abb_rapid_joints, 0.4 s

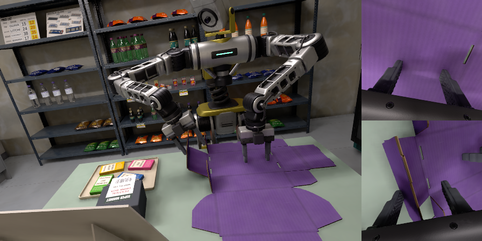R joints 73 60 -84 104 97 -66 45, 433 -202 91, 4 41 -91, 9 91 41, 67. L joints 90 10 -118 82 94 -62 67, 446 18 15, 1 0 -100, 8 100 0, 66. Torso joints 460. Base. Camera 1125 -210 457, -93 -3 -35, 2 99 -15
T_ROB_R: MoveAbsJ [73.1,60.1,-84.3,103.9,96.8,-65.7,44.8], vmax, fine, tool0;
T_ROB_R: g_MoveTo 66.9;
T_ROB_L: MoveAbsJ [90.0,9.7,-117.8,82.2,93.8,-62.3,66.9], vmax, fine, tool0;
T_ROB_L: g_MoveTo 65.7;
Set_torso [459.7];
Set_base [0.0,0.0,0.0];

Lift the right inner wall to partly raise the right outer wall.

T_ROB_R: MoveAbsJ [82.4,42.4,-88.6,102.6,88.8,-77.3,64.7], vmax, fine, tool0;
T_ROB_R: g_MoveTo 66.2;
T_ROB_L: MoveAbsJ [88.5,9.2,-118.5,81.0,93.3,-61.2,66.7], vmax, fine, tool0;
T_ROB_L: g_MoveTo 66.3;
Set_base [0.0,0.1,0.0];
